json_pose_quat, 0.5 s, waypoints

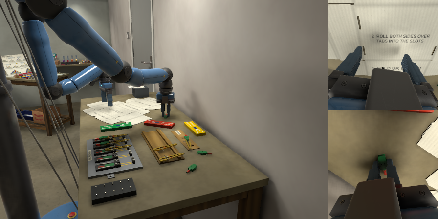R 626 -22 17, 0 0 -100, -76 65 0, 19. L 400 287 57, 0 0 -100, 0 -100 0, 94. Base. Camera -37 -1020 441, 52 80 -31, 83 -55 -2
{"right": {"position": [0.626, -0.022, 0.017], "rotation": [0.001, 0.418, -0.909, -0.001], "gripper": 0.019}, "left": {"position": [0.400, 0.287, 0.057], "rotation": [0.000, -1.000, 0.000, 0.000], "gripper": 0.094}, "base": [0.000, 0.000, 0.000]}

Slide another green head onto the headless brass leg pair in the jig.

{"right": {"position": [0.614, -0.026, 0.044], "rotation": [0.000, 0.454, -0.891, -0.001], "gripper": 0.009}}
